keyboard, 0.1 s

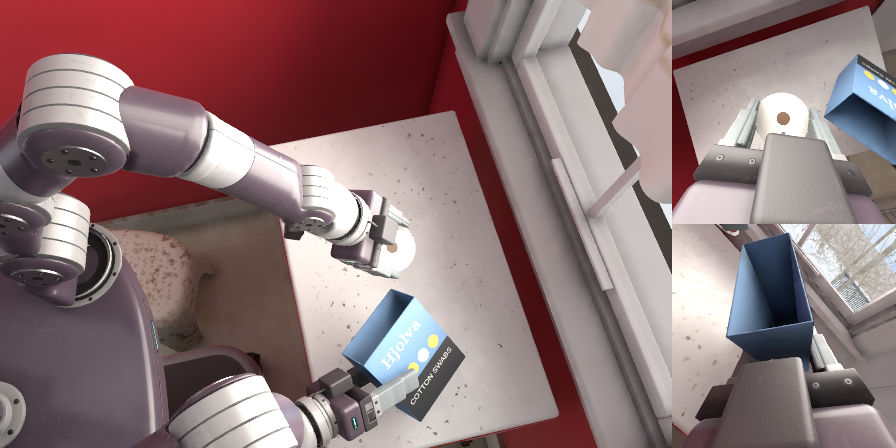R 81 898 135, 80 32 50, 55 -71 -44, 58. L 81 840 308, 53 85 3, -21 17 -96, 67. Camera 1784, 0 92 38, 100 0 0

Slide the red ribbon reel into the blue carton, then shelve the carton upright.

R> x5 L> a8 r12 s15 e3 j3 x3
